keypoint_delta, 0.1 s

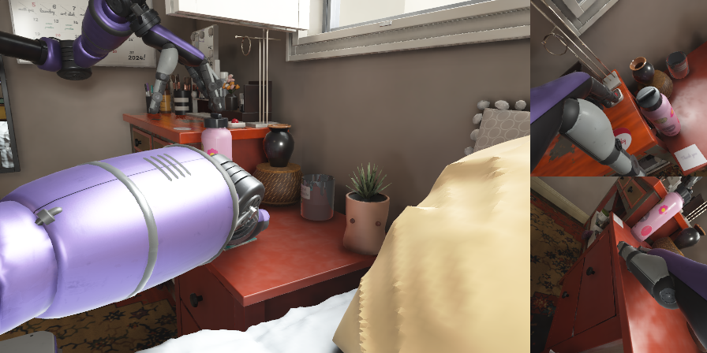R -71 410 697, 11 98 19, -15 -17 97, 52, tips 97 182 130, 46 251 169, 8 269 178, -30 254 170, -69 215 149. L -240 56 1156, 0 100 0, -86 0 -50, 168, tips 26 19 216, 37 -182 218, 7 -183 219, -22 -184 213, -49 -181 180. Camera 981, 0 23 97, 100 0 0

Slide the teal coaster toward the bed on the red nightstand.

R502508497497496498502509469t500500500i500497503m502488513 L500500500
